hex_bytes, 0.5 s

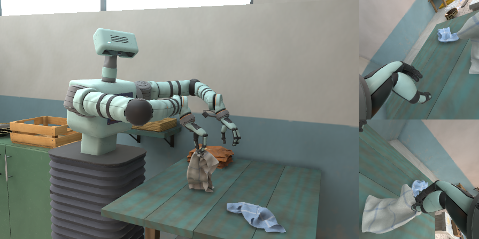R 89 339 1308, 1 100 0, 79 -1 -61, 0, tips 12 33 105, 17 45 106, 3 44 106. L 237 346 1489, 0 100 -1, -74 0 68, 40, tips 13 -13 104, 18 -65 106, 4 -66 105. Base. Camera 1324, 0 16 99, 100 -3 0

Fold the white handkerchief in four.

7EC8724C180D7E673FFFF80080080080080080080080080080080080080080080080B800800800800800800800800800800800800
